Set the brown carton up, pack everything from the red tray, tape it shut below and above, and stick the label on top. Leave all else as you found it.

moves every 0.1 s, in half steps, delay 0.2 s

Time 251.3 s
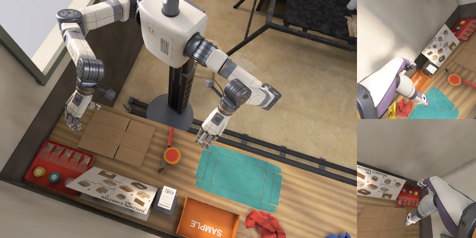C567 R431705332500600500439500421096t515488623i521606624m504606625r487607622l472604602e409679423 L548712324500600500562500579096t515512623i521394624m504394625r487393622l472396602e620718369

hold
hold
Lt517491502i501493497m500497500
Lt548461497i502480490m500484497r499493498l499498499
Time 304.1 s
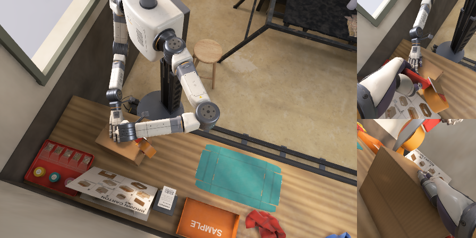C567 R442823359508588454512453413029t551605574i527643596m504654602r482646596l460623585e433787483 L468761335522597493569480431016t514469624i518438626m503438626r488450620l473444609e551707339

Rm500498502 L493496501509500516500
L490496501t505459481i501523490r500501499
R498520504t500500501i501499501
Li500521491
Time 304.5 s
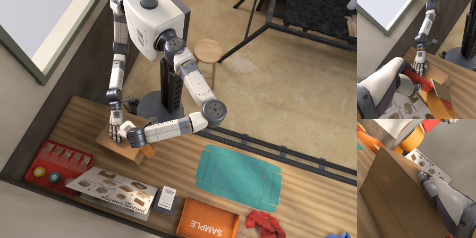C567 R442823359508588454512453413028t551605574i527643597m504653602r482645597l460623585e433787483 L468762335509600499571493430017t513472624i519441625m504439626r488450620l473444609e555707340

Lt506459481i497518492
Rt500499501i501498502m501498502 L490490501504500505500
Rr500499501 L484480500501500502500i499520491m501514493
Rt498500501 L472470501499500498500
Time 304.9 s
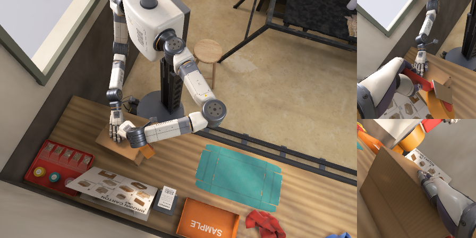C567 R442823359507588454512453413028t551605574i527644597m504653602r482645597l460623585e433787483 L468762336509600499571493430017t512472624i520441625m504438627r488450619l473444609e554707340

L466466503497500497500t508459481
Ri500498502r500499502 L458472507496500493500t508458480i502521490
Rt498500501 L451482513494500490500
L446492517494500487500
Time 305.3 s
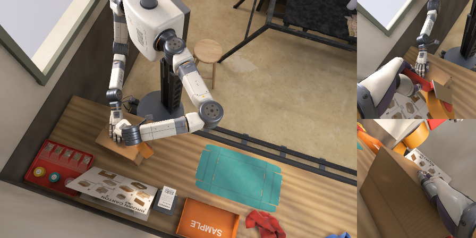C567 R442823359508588454512453413028t551605574i527644597m504653602r482645597l460623585e433787483 L463756336515599497570487430017t512472624i517441625m504439626r488450619l473444609e547706337

Rr501499501 L446498517493500485500t508458480i499519491
Rr501500500e498500501 L449502517493500485500e436490484
L450508519491500487500
Rr501499501 L450514519491500487500t510458480i502521490m500515492
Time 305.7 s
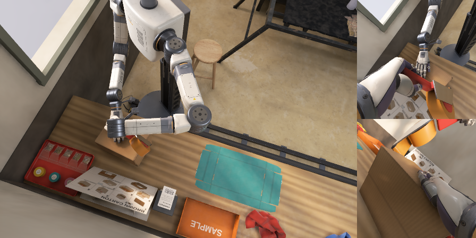C567 R442823359507588454512453413028t550606574i527643597m504653602r482645597l460623585e433787483 L454755339528596490567473431017t512472624i519441625m505438627r488450619l473444609e533705332

Rr500499501 L450518519493498485500
L449516520494498487500
Rr500499501 L449514523495500491500
L447508524497500497500
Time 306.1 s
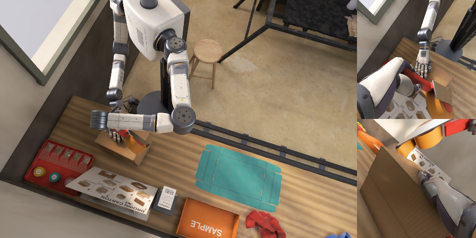C567 R442823359508588454512453412028t550606574i527643597m504653602r483645597l460623585e433787483 L445758343541590484563459434017t512472624i517441625m504439626r488451619l473444609e517704330

Rm501498503 L446504526
L453502519e461498504
Rm501498502 L466504513e479496503
L481504506t511458480i503522491
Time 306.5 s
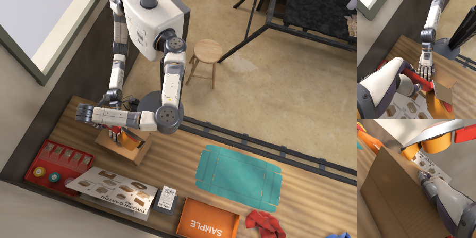C567 R442824359508588454512453412028t550606574i527643597m504653602r483645597l460623585e433787483 L435759348546587481560454435017t512472624i517441624m505439626r488451619l473444609e504704331

hold
hold
hold
L499496496497500497500
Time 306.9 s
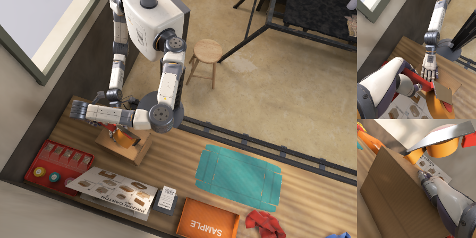C567 R442824359507588454512453412028t550606574i527643597m504653602r483645597l460623585e433787483 L431759350546587481560454435017t512472624i517441625m504439626r488451619l473444609e502704331

Ri500499502m501498503r499499501 L500488494494500487500t512458480i503522490m500515492r500500501
L502476493488498476500
Rm501498502 L508468493484500469500t502460480i503524489
Ri501500500m501498502 L524466488486500475500m501509495r500497501
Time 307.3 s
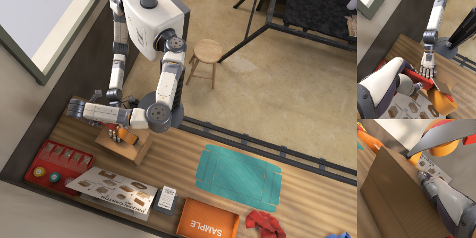C567 R442824359508588454512453412028t550605574i527644597m504653602r482645597l460623585e433787483 L432756349554581477555445437014t524470624i519439625m504443624r488451620l473444609e497701332

Ri500499501 L545470482493500485500t494461480m501507496
L570476474500500497500i502526489
Rt499500500i500500501 L587482470505500509500t494461480i503526488r500501499e602492486
L593484467507500515500i502525489r500503499
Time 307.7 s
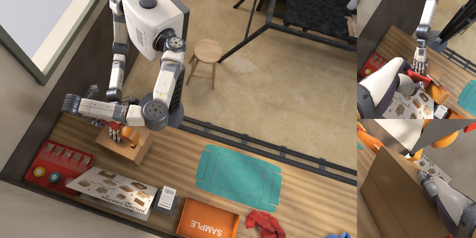C567 R442823359507588454512453412028t550605574i527644597m505653602r482645597l460623585e434787483 L442749346563573473549436440014t522470624i518439625m504443623r488448621l473444609e502698332

L590488467509500516500i498521491m500512496
Ri500498502r500499502 L583502465509500516500
Ri500499501 L579518463510500518500i500522491m500514495r500498501
Ri500498502 L565532468511500519500t503461481i502525489
